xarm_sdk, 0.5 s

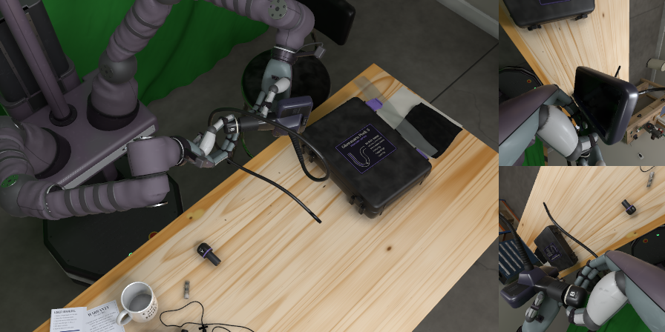R 588 195 409, -16 99 -4, 20 -1 -98, 36, tips 16 12 139, 23 64 140, 6 62 140, -9 36 58, -23 36 52. L 621 264 414, 32 -95 -4, -12 -8 99, 26, tips 23 -22 139, 13 -65 141, 3 -61 140, -12 -53 136, -27 -57 121. Camera 1139 -265 1428, -37 35 -86, 68 73 1
right.set_servo_cartesian([587.8, 195.3, 408.6, -92.6, -11.2, 9.7])
right.set_gripper_position(265)
right.move_thumb(16.3, 12.0, 139.3)
right.move_index(22.6, 63.5, 140.1)
right.move_middle(5.9, 61.7, 139.5)
right.move_ring(-9.1, 36.4, 57.7)
right.move_little(-22.7, 36.0, 51.7)
left.set_servo_cartesian([621.2, 264.2, 413.5, 92.4, -8.2, 18.1])
left.set_gripper_position(194)
left.move_thumb(22.8, -21.8, 138.6)
left.move_index(13.3, -64.8, 141.3)
left.move_middle(2.5, -61.0, 140.4)
left.move_ring(-12.3, -52.7, 135.5)
left.move_little(-27.2, -57.0, 120.7)

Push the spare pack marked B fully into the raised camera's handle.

right.set_servo_cartesian([587.4, 195.1, 407.3, -92.6, -11.3, 9.8])
right.set_gripper_position(307)
right.move_thumb(14.3, 14.2, 139.5)
right.move_index(23.5, 70.1, 140.1)
right.move_middle(5.9, 69.7, 140.5)
right.move_ring(-9.1, 32.2, 69.5)
right.move_little(-22.0, 31.4, 62.3)
left.set_servo_cartesian([621.3, 264.4, 414.6, 92.1, -8.1, 18.3])
left.set_gripper_position(83)
left.move_thumb(21.7, -65.9, 119.7)
left.move_index(19.2, -31.4, 125.8)
left.move_middle(5.0, -44.7, 133.2)
left.move_ring(-12.3, -50.8, 135.0)
